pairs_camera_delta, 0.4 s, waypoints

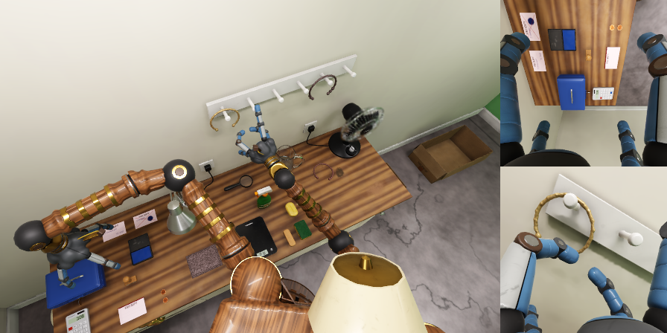R -17 -163 1132, -55 -75 36, 80 -34 50, 27, tips 0 -23 163, 145 0 158, 0 23 162, -146 0 158. L -584 324 947, 1 48 88, 93 31 -19, 195, tips 0 110 179, 110 0 179, 0 -110 179, -110 0 179. Camera 2357, -1 -48 -88

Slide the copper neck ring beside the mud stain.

R: position x=+17 y=+35 z=-20 rotation rx=-0.4 ry=+0.1 rz=+0.2 grip=+1 thumb thumb_x=+0 thumb_y=+0 thumb_z=+0 index index_x=+1 index_y=+0 index_z=+0 middle middle_x=+0 middle_y=+0 middle_z=+0 ring ring_x=+0 ring_y=+0 ring_z=+0 | L: position x=+0 y=+0 z=+0 rotation rx=+0.1 ry=-0.1 rz=+0.1
